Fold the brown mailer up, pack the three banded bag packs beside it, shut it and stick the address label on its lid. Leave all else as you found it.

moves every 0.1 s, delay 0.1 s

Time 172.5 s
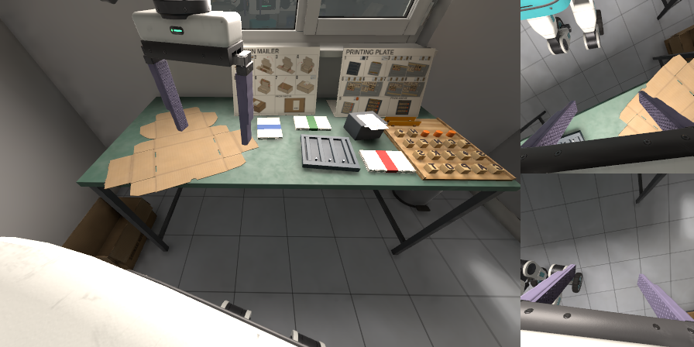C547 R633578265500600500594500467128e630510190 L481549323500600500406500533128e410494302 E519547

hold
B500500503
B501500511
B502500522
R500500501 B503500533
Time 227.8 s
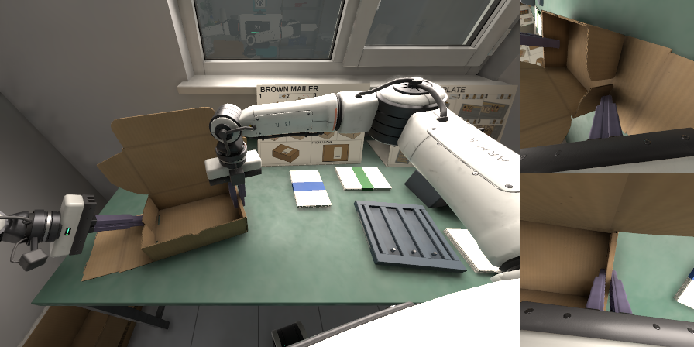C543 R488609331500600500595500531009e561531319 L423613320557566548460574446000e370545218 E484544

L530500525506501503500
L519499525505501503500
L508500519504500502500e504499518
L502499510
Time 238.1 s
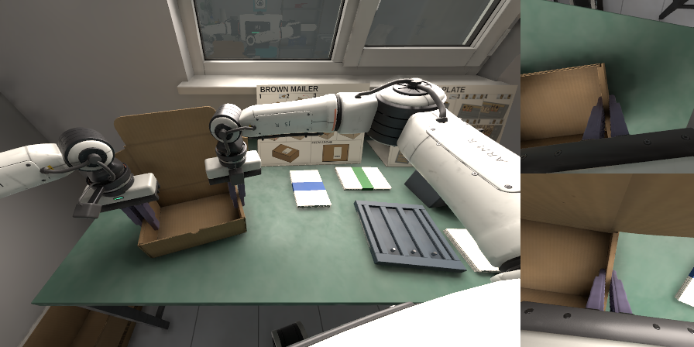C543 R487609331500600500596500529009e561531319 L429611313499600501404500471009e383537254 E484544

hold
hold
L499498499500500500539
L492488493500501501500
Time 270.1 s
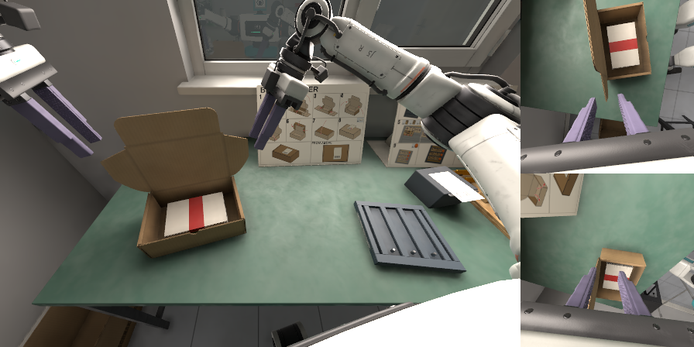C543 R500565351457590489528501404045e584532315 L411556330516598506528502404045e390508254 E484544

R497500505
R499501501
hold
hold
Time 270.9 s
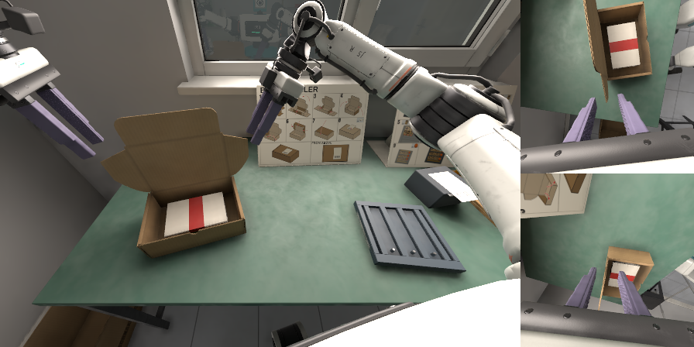C543 R498567356455588488527501404045e581532316 L411558331516598506528501404045e390509255 E484544

R486526497498501500500 L504529504
R489523496499500500475 L504525501499500500475
R491517497 L503519500
R494510498 L503512501
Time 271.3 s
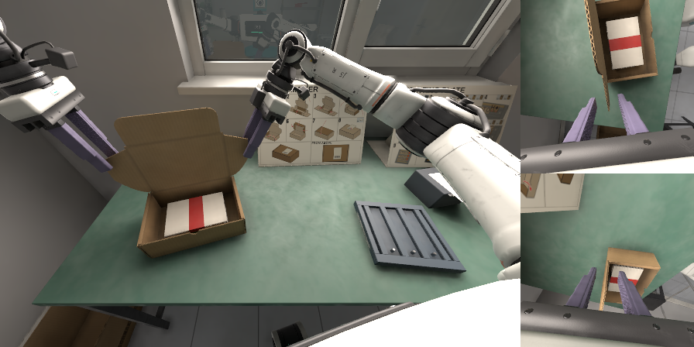C543 R492577354455588486527498404043e578537317 L413570333517599503527498404045e390514257 E484544

R498504499 L501505500
hold
hold
R500500500500500500480 L500500500500500500480
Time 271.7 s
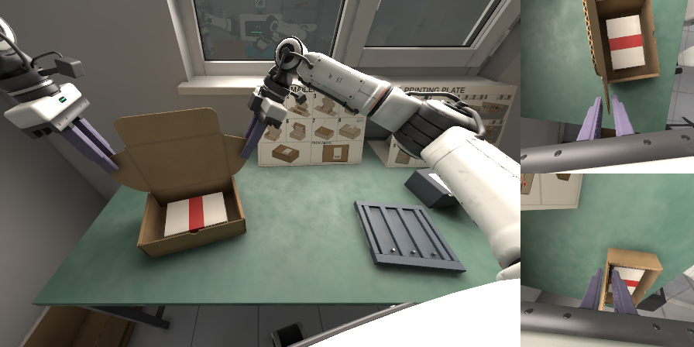C543 R491579354455588486527499404020e578538317 L413572333517598503527498404020e390515257 E484544

hold
hold
hold
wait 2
R501500497501505501500 L501500498501494500500
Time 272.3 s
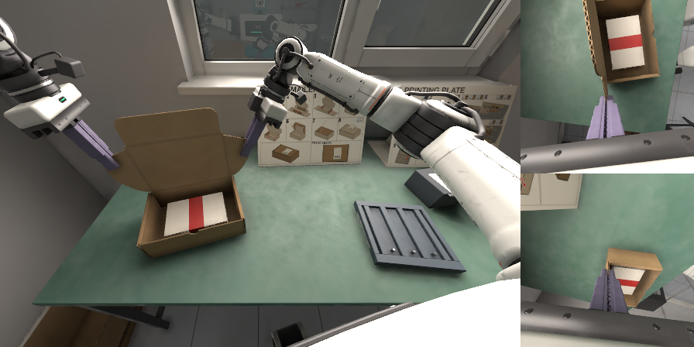C543 R491579354455588486527498404002e577538317 L413572333517598503527498404002e390515257 E484544

R501500494501512501500 L502500495502488500500
R501500491502518501500 L503500492502482500500
R501500489502522501500 L505500490502477500500
R500500487502524502500 L506500489502475500500e490494480
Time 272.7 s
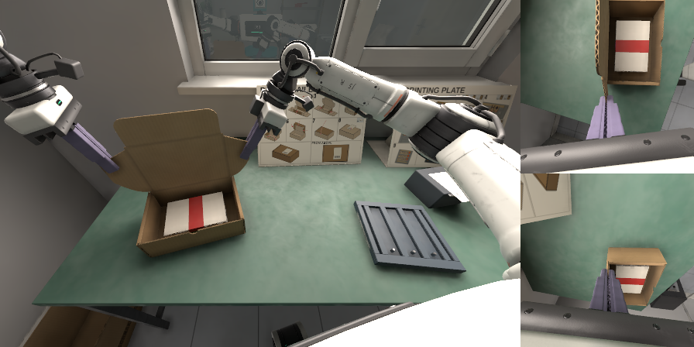C543 R492579351453588498506501400002e584539315 L414572330515598509547501412002e386515253 E484544

R499500487502525502500e518495494 L507500489502475500500e492493481
R498500488502525502500e512492496 L508501490502474499500e494495486
R497501488502525502500 L508501491502474499500
R496501488501525502500 L509501492502475499500
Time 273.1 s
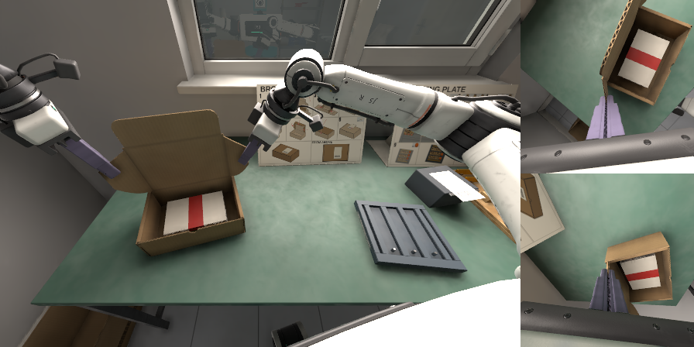C543 R491579345454587520467505406002e593537313 L418572325510598519577505436002e382512244 E484544

R495501489501525503500 L509501492502475499500
R494501489502525503500 L510502493503474498500
R493501490502525503500 L510502494503474498500
R492502491501525503500 L510501496503475498500
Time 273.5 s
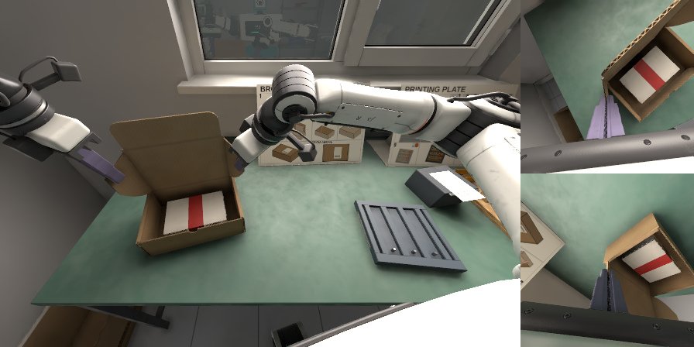C543 R489580340463584540433506426002e590535314 L422572322502596527596506471002e381510241 E484544

R492502492501525504500 L510502496503475498500e505490502
R491502492501525504500 L511502497503475497500
R490502492501525504500 L511502498503475497500
R490502494501525504500 L510502499503475497500
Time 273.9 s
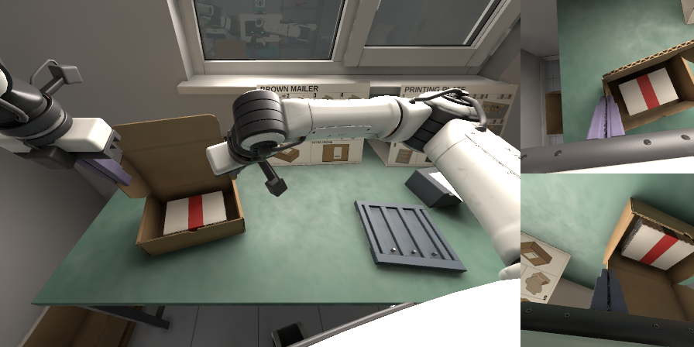C543 R485581337476581554410502457002e576535318 L426573321494595531599503510002e382507241 E484544

R490502496502523505500 L509502500504476497500
R493504501505514504500 L505504503507486499500
R496506507509504504500 L500506506510496502500
R498507509511498503500 L498507507511501503500
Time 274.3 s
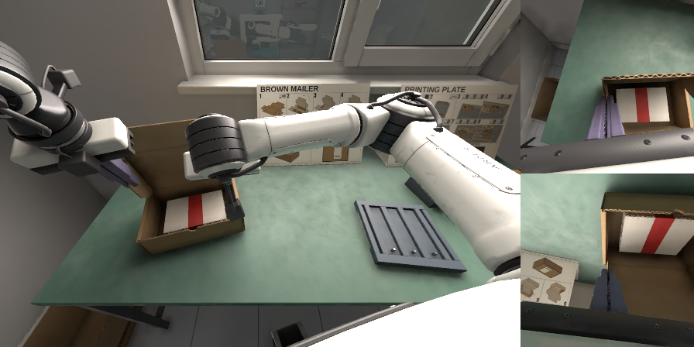C543 R482582336487576564401498483002e561536319 L429575321488592537593498536002e385505244 E484544

R498507510511497502500e503502500 L497507507510502504500e496502495
R498507510510498502500 L497507508510503504500e497502496
R498507510510497502500 L497507507510503504500
R499506508508497501500 L497506506508502504500
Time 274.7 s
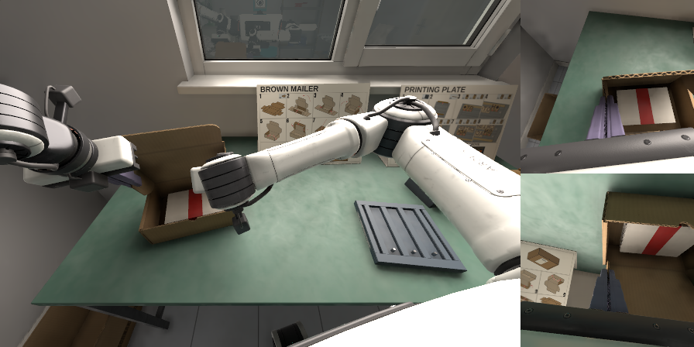C543 R481585341482563575402498479002e562538319 L428578325485584552595497532002e383506242 E484544

R499504505506498501500 L498504504505502503500
R499502503 L499502502
hold
hold
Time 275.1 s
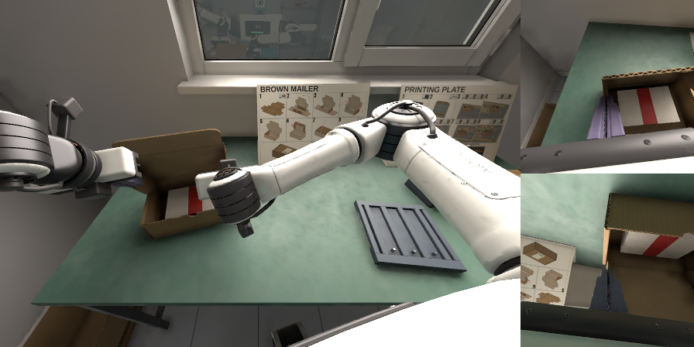C543 R481586343480558579403498477002e563539319 L427579326483580558595498530002e382508241 E484544

hold
L499500500500503502518
L498498498500506503500
L501485488500505503500
L505469479500504502540
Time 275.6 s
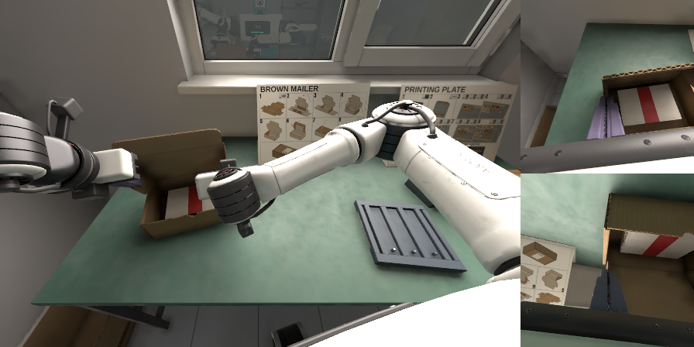C543 R481586343480558579403498476002e563539319 L427579325484580558597500526002e381508240 E484544

L505462475498514503540
L504462478497526505500e488499459
L506460485496531507500
L511458493496532507500
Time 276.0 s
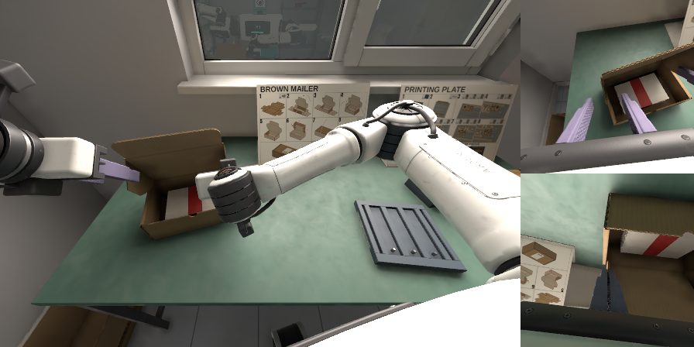C543 R481586343479558579403498476002e564539319 L429564316493580559600506503058e377506226 E484544

L515460504496532507500
L518465515497533507500
L521477527497533507500
L522488536497532507500
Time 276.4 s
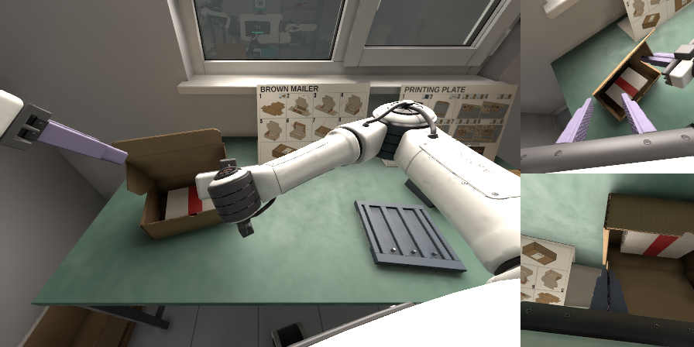C543 R481586343480558579403498476002e564539319 L435546317513583554588516455058e378504225 E484544

L523496540497532507500e523493546
L523501539498532507500e527496548
L524508537498532507500
L524515531498530506500
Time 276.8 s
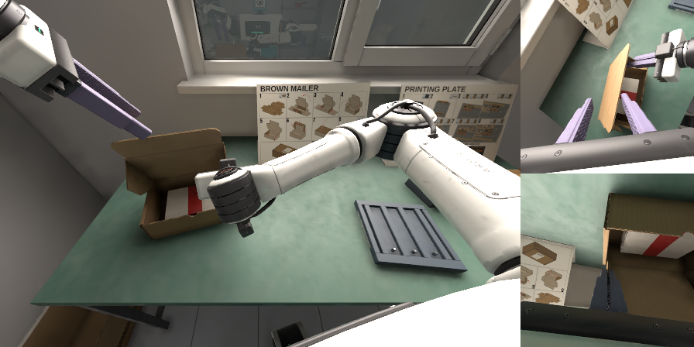C543 R481586343480558579403498476002e563539319 L445543333527588539553520418058e388500246 E484544

L518520510497518503500
L512528493497506500500
L509529489497500498500
L508528492497498498500
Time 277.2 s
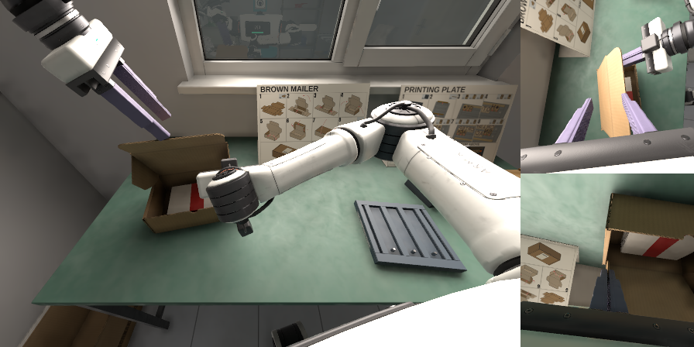C543 R483586345483557580402499480002e563540319 L452549337532592523525515404059e396504258 E484544

L506526495498498498500
L502524495497498498500
L500522497496498498500
L500523501496499498500
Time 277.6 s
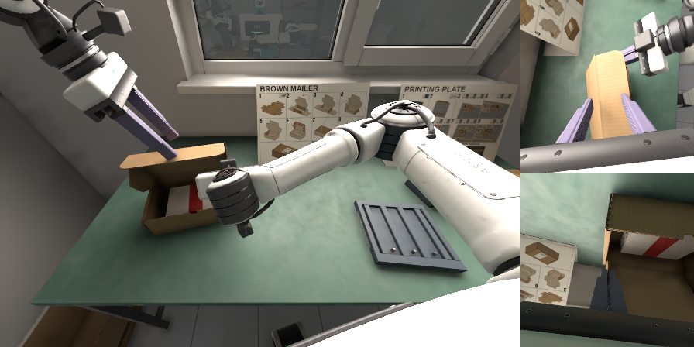C543 R482586344481557580402499478002e563539319 L454559333534593516526507404058e394508258 E484544

L499523504496499499500
L497522507497499499488e503507507
L496521510
L496519512500499500477
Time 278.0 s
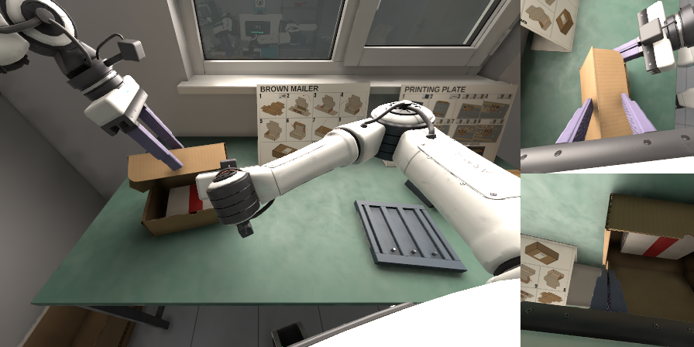C543 R482586343481557580402499478002e563539319 L454568335536593510526500403059e395512262 E484544

L495515511
R497500498499498501500 L496517507501499502500
R498504496500498501500e501499500 L498518500506499503497
R498508495502498502518e499497500 L500517492511499504500
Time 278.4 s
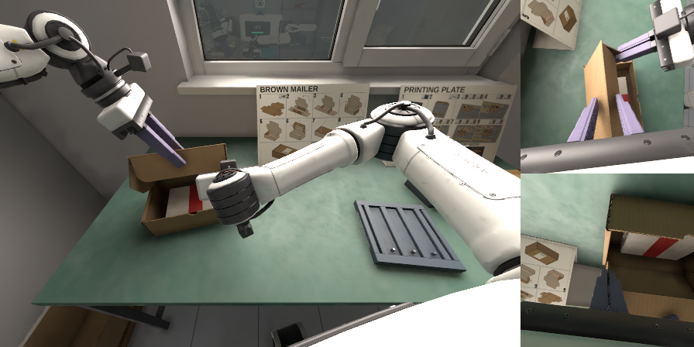C543 R482587343481557580403499478002e563540319 L453572339536593511526501404037e397514264 E484544

R498512493501499501500e496500500 L501517487513500504500
R499515493500499501500e497502500 L501518487511500504500
R499510496e500501500 L501514491506500502500
R499505496e500497500 L500510495
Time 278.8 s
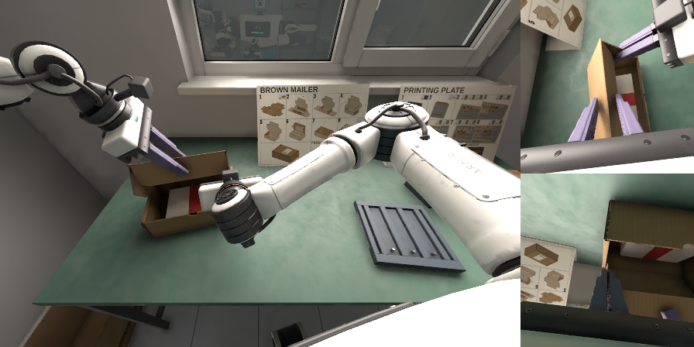C543 R482590342480552583403499477003e561540319 L454576336531590530526522406036e389513256 E484544

R504500486e497486501
R509498472e488479499
R510498467e483478498
R513498470e485474498
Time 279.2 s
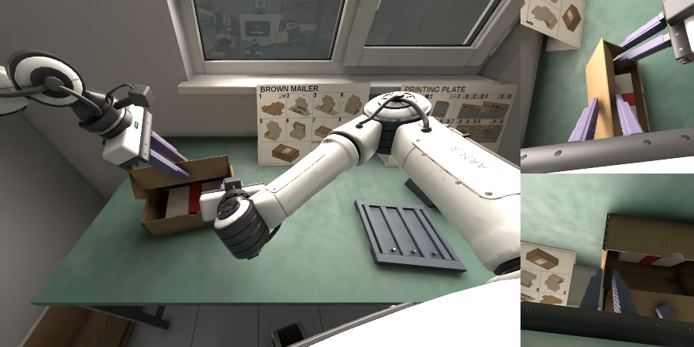C543 R484591334479554582403498476020e559535319 L454578335531590531526523406035e388514255 E484544

R524496487493500497500e514470498
R536492505485501495500e551471497 L498504499500499501500
R539489514482501495500e570480493 L499506497503499502500
R536487516483500495500e568490488 L499509495507499502500
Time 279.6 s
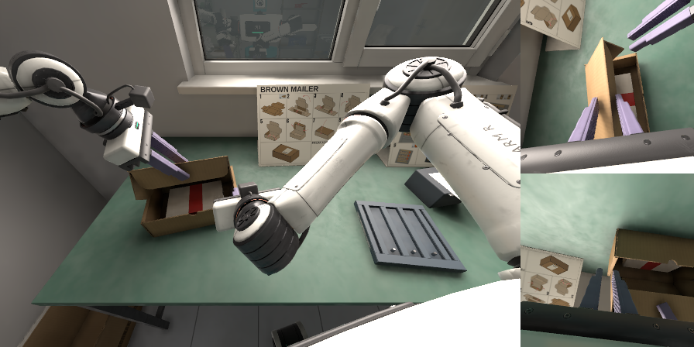C543 R494589328481563576403499476020e566522318 L454578335531590531526523406035e388514255 E484544

R527487514486500496500 L500513492511500503500
R519490511490500497500 L500517490514500505500
R509495506495500498500 L500518490515499505500
R503499502 L500518491515499504500
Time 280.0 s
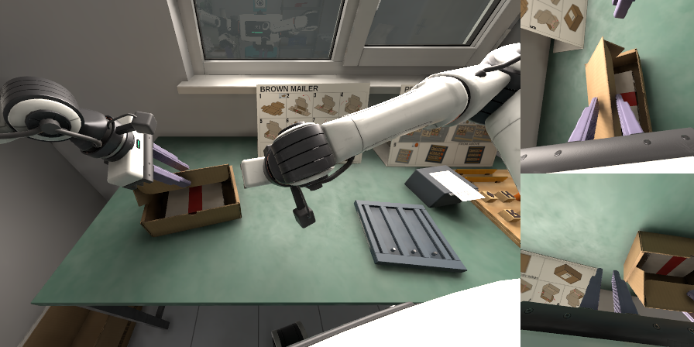C543 R507583334485578560403499476020e589519312 L455582332526585546524540412035e384513250 E484544

L500519492515500504500e492511493
L500518492515500504500e494514496
L500515494512500503500e496517499
L500511495508500502500
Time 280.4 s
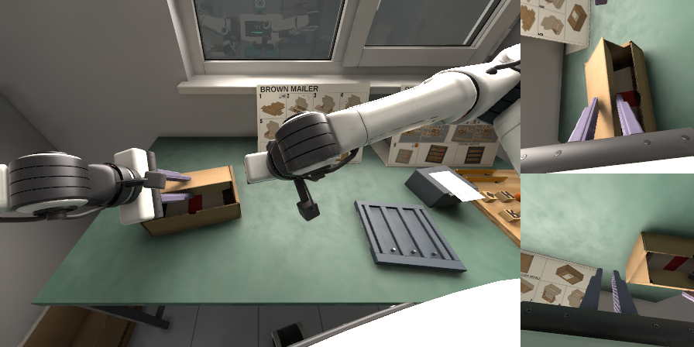C543 R507582334485579559403500476020e590518312 L456589329520573566521562425035e381518247 E484544

L500506497504500501500
hold
hold
R511500505502495497540 L500504498500500500500
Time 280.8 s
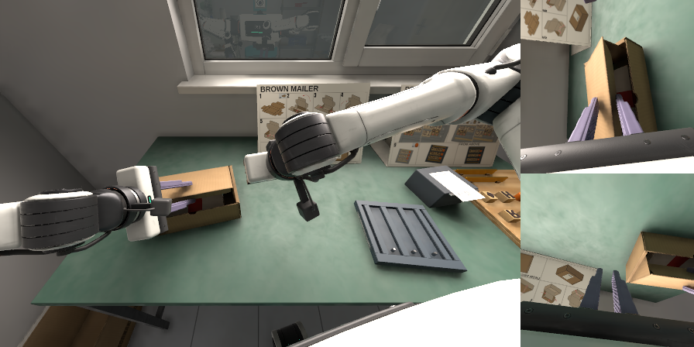C543 R507583334485579559403500476020e589518312 L456591328519567571519569430035e380523247 E484544

R524499510504488493540 L500507497499500499512
R537498515506481489540 L501507496491501498500
R546497519508477485540 L501505494483502496516
R552497521509475484540e560513454 L501501494479502494500
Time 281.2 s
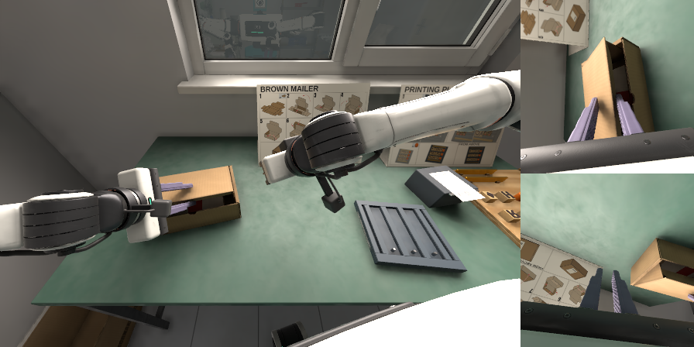C543 R517582338483577561409511460020e603520306 L456593327520570568519565427036e380522247 E484544

R552497521509474484527e557516446 L501500494477501494519
R551497520509474484500 L501497497478500494500
R551498521509474483500 L502498497477499494500
R551498521509475483500 L502498497477499494500
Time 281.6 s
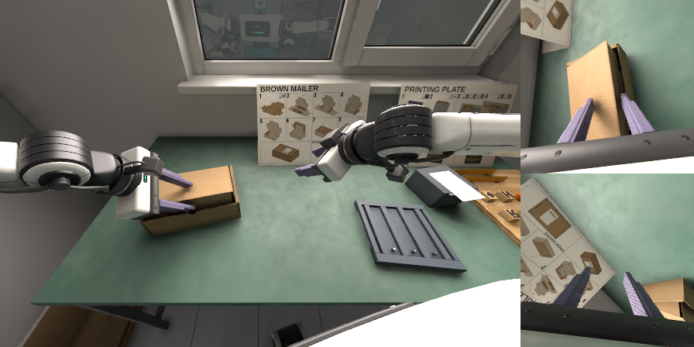C543 R540581347476574564436538433068e628528283 L456593325528586542522537410056e384514249 E484544

R550498520509475484500 L502499497478500495500
R549497520509475484500 L502499498479500495500
R549498520509475484500 L502499498479500495500
R549498520509475484500 L501504498485500496500e513506517
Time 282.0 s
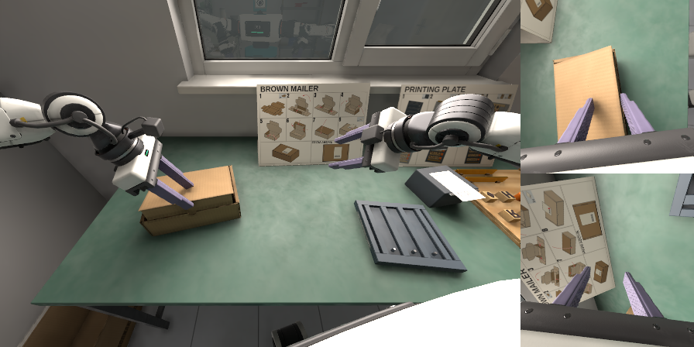C543 R562579356469571563477558422068e637537262 L457591324535593512524503403055e389516257 E484544

R550498520509476484500 L501511497493500498500
R548500522509475484500 L500514497
R547505525509475483500 L500515498498500500500
R537509525507481487500 L500514498
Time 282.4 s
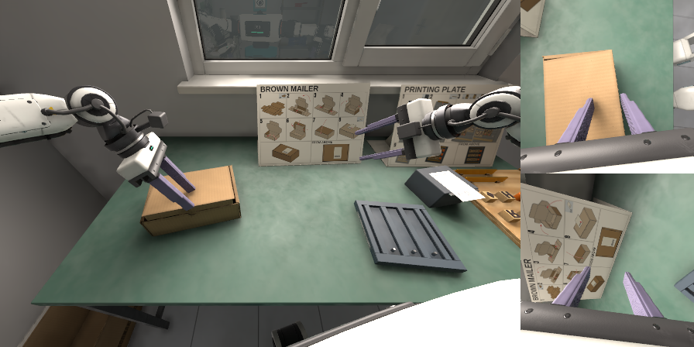C543 R584579365463571559520569430068e639540257 L457594324539592499524489403055e392518262 E484544

R524512521504491493500 L500511499498500500500
R512508513502497497500 L500507499
R504504505
L499498498
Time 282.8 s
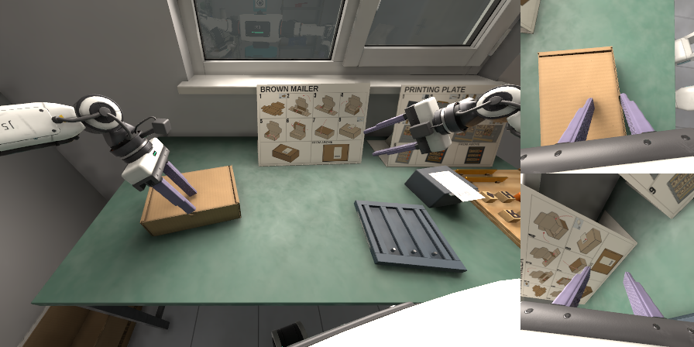C543 R596583374460572557541570441068e638538262 L457597324540592497523487404055e393520263 E484544

L498488498
L490476501505500497500
R500499500 L479469503513500492500
R500499500 L467476505519500488500
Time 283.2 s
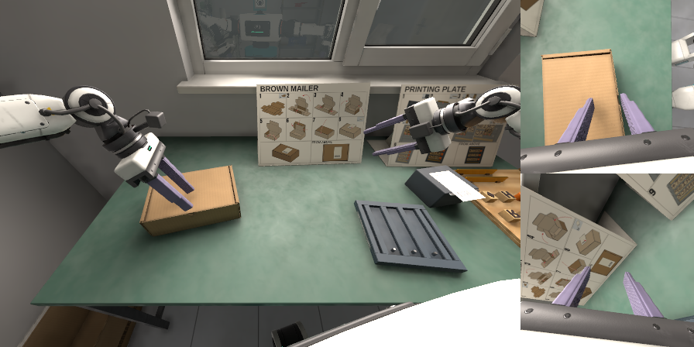C543 R596583374461572557541570441068e637537262 L456591324541591500523489403055e390519259 E484544

L460488508522501486500
L463496508520501487500
L471498506515500490500
L484498504509500495500
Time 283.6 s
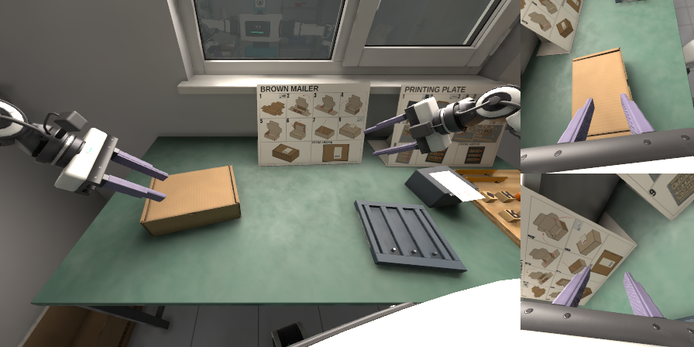C543 R597583374461572558541570441068e638537262 L440584327558578525523515404055e376527239 E484544

L494499502
hold
hold
hold
B500500495
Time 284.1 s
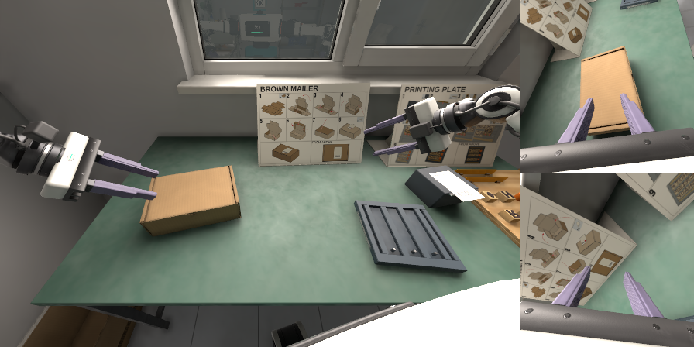C543 R596583374461572557541570441068e638537262 L436584328561573531523521405055e374530235 E484544

B500500482
R501500500 B500500466
R502500499 L501500500 B500500452
L501500501 B500500442
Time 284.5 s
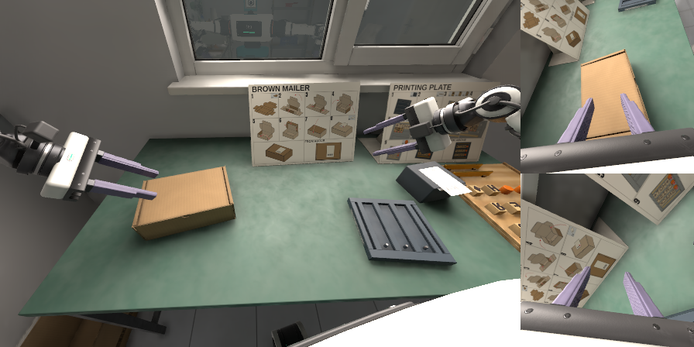C543 R597583374461572557541569441068e638537262 L436584328561573531524521405055e374530235 E484544

L501500501 B500500435
R501500500 B500500432
B500500433
B500500439
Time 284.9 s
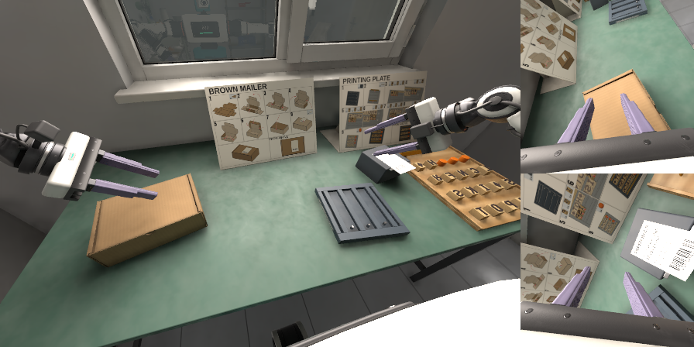C543 R597583374461572558541570441068e638538261 L436584328561573531523521405055e374530235 E484544

R499500500 B500500448
B500500460
B500500474
R499500501 L499500499
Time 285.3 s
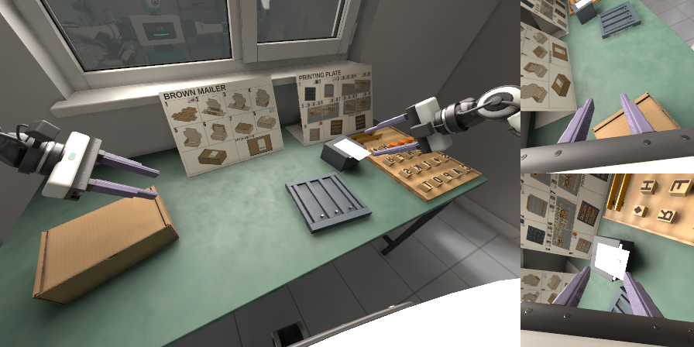C543 R597583374461572558541570441068e638538261 L436584328561573531523521405055e374530235 E484544

R498500501
hold
hold
L500500500
